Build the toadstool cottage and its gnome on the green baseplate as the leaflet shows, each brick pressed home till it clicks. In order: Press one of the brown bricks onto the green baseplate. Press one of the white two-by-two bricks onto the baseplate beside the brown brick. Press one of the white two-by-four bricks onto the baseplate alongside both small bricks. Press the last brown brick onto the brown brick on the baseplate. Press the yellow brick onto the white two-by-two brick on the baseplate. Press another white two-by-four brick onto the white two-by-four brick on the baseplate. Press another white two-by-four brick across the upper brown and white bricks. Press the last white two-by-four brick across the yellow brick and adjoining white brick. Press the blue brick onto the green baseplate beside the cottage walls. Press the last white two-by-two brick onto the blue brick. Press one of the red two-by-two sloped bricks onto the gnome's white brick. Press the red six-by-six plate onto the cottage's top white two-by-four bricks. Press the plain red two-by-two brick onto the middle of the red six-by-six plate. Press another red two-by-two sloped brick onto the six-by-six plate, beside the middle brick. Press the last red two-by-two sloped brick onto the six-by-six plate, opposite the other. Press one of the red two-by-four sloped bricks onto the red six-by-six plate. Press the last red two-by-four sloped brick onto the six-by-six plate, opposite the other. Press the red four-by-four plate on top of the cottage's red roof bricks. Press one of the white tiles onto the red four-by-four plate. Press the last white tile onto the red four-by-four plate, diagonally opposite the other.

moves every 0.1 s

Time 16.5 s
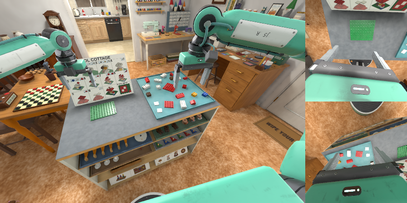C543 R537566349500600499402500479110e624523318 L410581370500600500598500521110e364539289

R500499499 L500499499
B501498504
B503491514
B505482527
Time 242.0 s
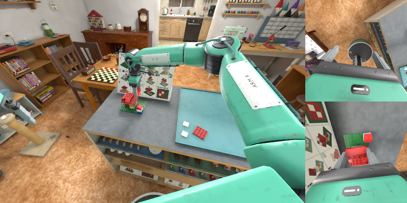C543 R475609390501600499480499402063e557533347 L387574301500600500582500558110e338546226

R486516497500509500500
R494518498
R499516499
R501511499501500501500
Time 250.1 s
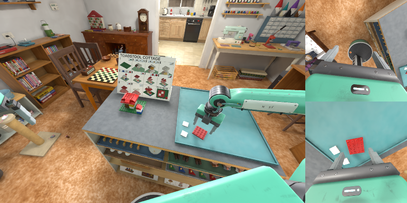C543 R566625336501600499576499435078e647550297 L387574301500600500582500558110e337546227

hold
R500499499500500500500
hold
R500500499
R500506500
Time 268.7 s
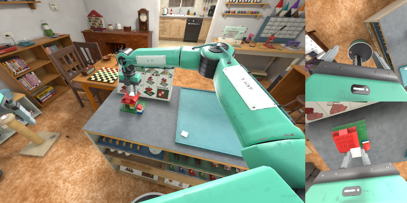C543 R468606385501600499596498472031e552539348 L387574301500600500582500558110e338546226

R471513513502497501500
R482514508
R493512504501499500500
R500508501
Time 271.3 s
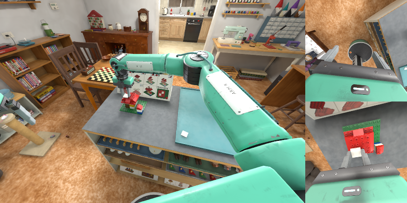C543 R458613389500600499597499476031e541545347 L387574301500600500582500558110e338546227

R502500502
R505500501
R505500498
R503500496
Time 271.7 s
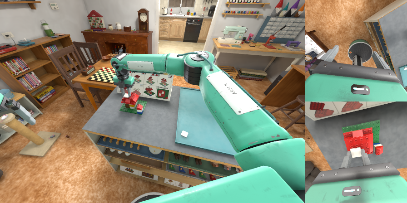C543 R459613389500600499597500476031e542545348 L387574301500600500582500558110e338546227

R501503497
R499505499
hold
hold
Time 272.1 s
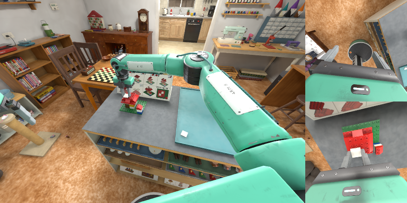C543 R459613389500600499597500476031e541545348 L387574301500600500582500558110e337546227

hold
R500502500
R501499499
R501497499
R501496499
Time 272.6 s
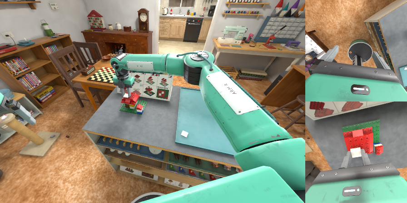C543 R459613389500600499597499476031e541545347 L387574301500600500582500558110e338546226

R500497499
R499499498
R500501498
R501502499
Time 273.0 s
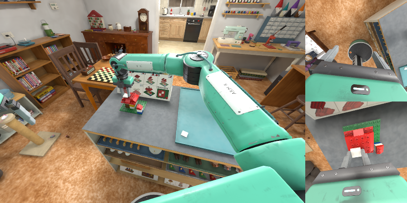C543 R458613389500600499597499476031e541545347 L387574301500600500582500558110e338546227

R501501499
R501501498
R500501499
R499501501
R501501502
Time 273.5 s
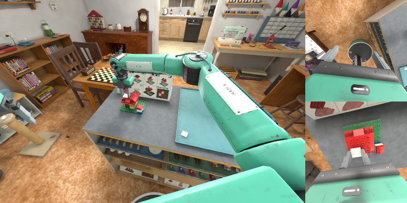C543 R458613389501600499597499476031e540545347 L387574301500600500582500558110e337546227

R504501501
R505501499
R504502496
R502504497
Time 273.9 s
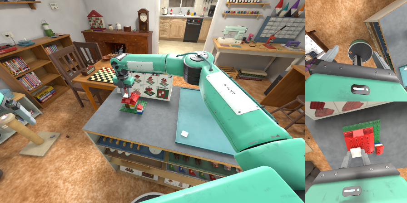C543 R459614389500600499597500476031e541545348 L387574301500600500582500558110e338546227

R500505499
hold
R500505500
hold
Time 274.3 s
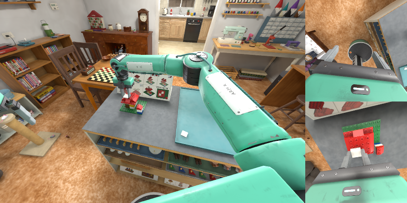C543 R458614389501600499597499476031e540546348 L387574301500600500582500558110e337546227

hold
R500501499
R501500499
R501499499
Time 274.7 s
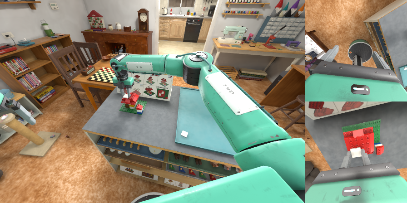C543 R459614389501600499597499476031e541545347 L387574301500600500582500558110e338546227

R501499499500500500510
R501499499500500500509
hold
hold
R501498499
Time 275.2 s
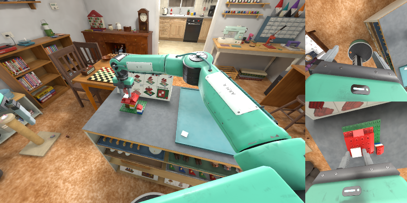C543 R458614389501600499597499476040e541545347 L387574301500600500582500558110e338546227

R501494499
R501490499501500500500e498492498
R501492499
R500496499
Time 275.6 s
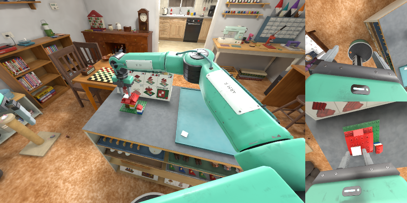C543 R458612389501600500597499476040e541543347 L387574301500600500582500558110e338546227

hold
R501500499
R501500499500500501472
hold
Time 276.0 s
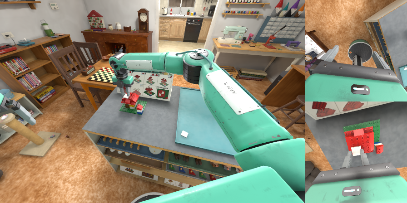C543 R458612389500600500597500476015e540543347 L387574301500600500582500558110e338546226

hold
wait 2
R502501499
R502505499
R502509499
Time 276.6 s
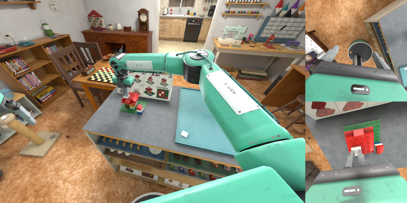C543 R458613389500600500597500476012e541544347 L387574301500600500582500558110e338546227

R501510499
R501508499
hold
hold
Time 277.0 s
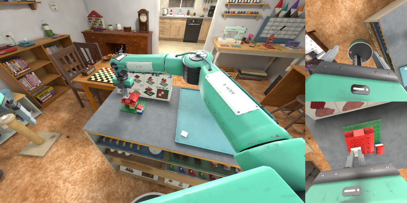C543 R458614389500600500597500476012e540544348 L387574301500600500582500558110e337546227

R501504499
R501499499
R501492499
R502485498
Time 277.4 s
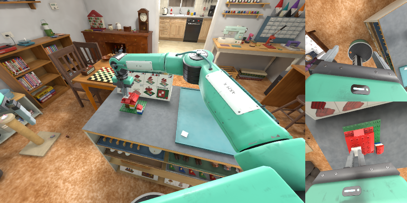C543 R458612389500600500597499476012e540544347 L387574301500600500582500558110e338546226

R509481493500498500500
R518482488500495500500
R532489481500490500500
R544496474500486500500
